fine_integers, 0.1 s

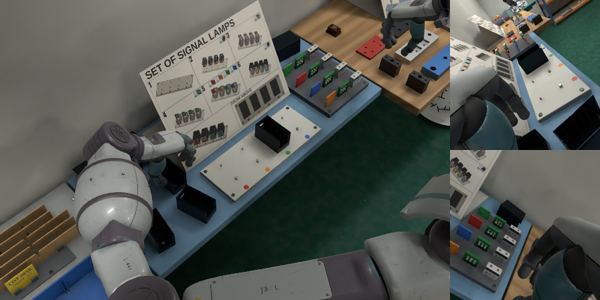R 539 -429 189, 0 1 -100, 100 -1 0, 27, tips 22 34 153, 29 81 154, 6 81 154. L 720 245 86, 0 -15 -99, 1 99 -15, 61, tips 21 -17 153, 30 -98 154, 6 -98 154. Base. Camera 62 722 1173, 44 -44 -78, -71 -71 0
53943,-42929,18928,-22296,-22104,-109,2662,2164,3429,15277,2948,8121,15423,601,8141,15401,71960,24498,8639,141,31286,-2349,6056,2148,-1730,15281,2997,-9807,15447,577,-9846,15397,0,0,0

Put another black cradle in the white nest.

53953,-42907,18912,-22295,-22103,-104,2668,2180,3398,15273,2946,8144,15429,602,8163,15409,72083,24335,7281,-56,31223,-2248,6037,2169,-1783,15280,2993,-9828,15449,580,-9853,15393,-3,5,-2
